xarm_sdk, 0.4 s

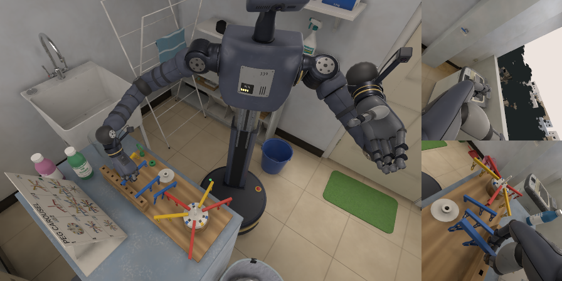R 423 -462 136, 5 -20 -98, 41 90 -16, 7, tips 15 36 124, 23 58 125, 6 57 125, -10 42 56, -22 42 51. L 516 246 656, 85 -52 4, -50 -80 34, 96, tips 15 12 123, 21 -106 124, 4 -106 125, -13 -107 122, -28 -104 102. Base. Camera 877 -25 1003, -64 -12 -76, -21 98 2
right.set_servo_cartesian([422.5, -462.2, 136.3, -170.5, 7.4, 156.8])
right.set_gripper_position(58)
right.move_thumb(15.4, 35.9, 123.8)
right.move_index(23.1, 57.7, 125.3)
right.move_middle(6.0, 57.2, 125.0)
right.move_ring(-9.9, 42.1, 56.2)
right.move_little(-21.8, 41.6, 50.7)
left.set_servo_cartesian([516.2, 246.2, 656.2, 84.0, -70.3, 64.4])
left.set_gripper_position(850)
left.move_thumb(15.0, 12.0, 123.1)
left.move_index(21.1, -105.6, 124.2)
left.move_middle(4.0, -106.2, 125.3)
left.move_ring(-12.6, -106.9, 121.5)
left.move_little(-28.2, -104.4, 102.2)
base.move(0.0, 0.0, 0.0)

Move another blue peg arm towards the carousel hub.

right.set_servo_cartesian([423.8, -458.4, 125.5, -170.5, 6.6, 157.0])
right.set_gripper_position(0)
right.move_thumb(17.3, 56.9, 115.1)
right.move_index(21.9, 47.9, 121.8)
right.move_middle(6.0, 46.9, 120.4)
right.move_ring(-10.0, 42.1, 56.2)
right.move_little(-21.5, 41.6, 50.6)
left.set_servo_cartesian([515.5, 246.6, 656.5, 83.8, -70.3, 64.5])
base.move(0.1, 0.0, 0.0)
